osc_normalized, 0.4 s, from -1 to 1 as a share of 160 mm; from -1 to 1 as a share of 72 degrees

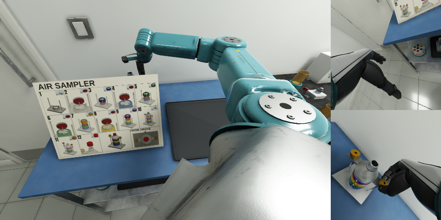R 573 -463 1001, 0 0 -100, 83 -56 0, 18, tips 16 30 124, 21 63 125, 4 63 125. L 364 196 892, -6 0 -100, -100 0 6, 96, tips 15 12 123, 21 -106 124, 4 -106 125. Base. Head -53 46. Camera 119 -64 1360, 42 -55 -72, -80 -61 0

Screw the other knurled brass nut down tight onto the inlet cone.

[0.009, -0.010, -0.001, -0.001, -0.004, -0.590, 0.93, -0.004, -0.015, 0.010, 0.005, 0.018, 0.008, 0.004, 0.008, 0.000, 0.000, 0.000, 0.000, 0.000, 0.000, 0.000, -1.00, 0.000, 0.000, 0.000, 0.000, 0.000, 0.000, 0.000, 0.000, 0.000, 0.000, 0.000, 0.000, 0.000, 0.000]
